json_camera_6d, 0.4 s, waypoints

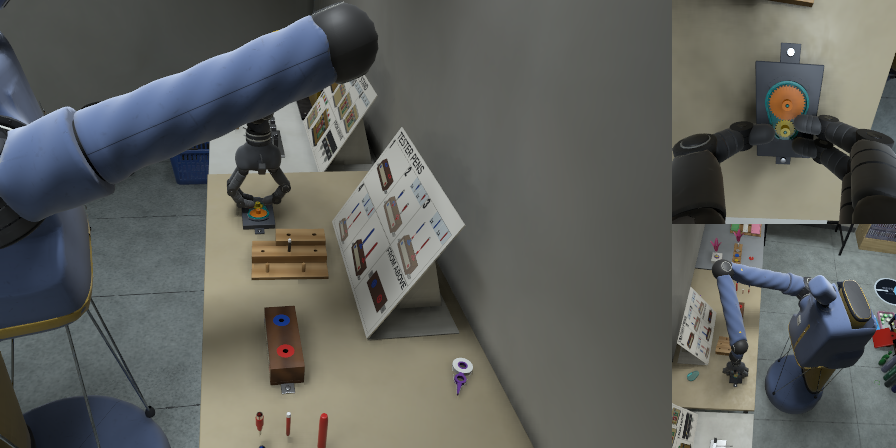R -200 -51 1466, -7 84 54, -98 3 -18, 21, tips 0 -22 158, 15 21 160, -15 21 160. Base. Camera 797, 7 -83 -55
{"arm": {"position": [-0.200, -0.051, 1.466], "rotation": [0.167, 0.547, -0.820, -0.983, 0.031, -0.180], "gripper": 0.021, "thumb": [0.000, -0.022, 0.158], "index": [0.015, 0.021, 0.160], "middle": [-0.015, 0.021, 0.160]}, "base": [0.000, 0.000, 0.000]}

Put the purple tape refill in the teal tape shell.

{"arm": {"position": [-0.200, -0.056, 1.463], "rotation": [0.166, 0.554, -0.815, -0.983, 0.027, -0.182], "gripper": 0.023, "thumb": [0.000, -0.023, 0.158], "index": [0.015, 0.021, 0.160], "middle": [-0.015, 0.021, 0.160]}, "base": [0.000, 0.000, 0.000]}
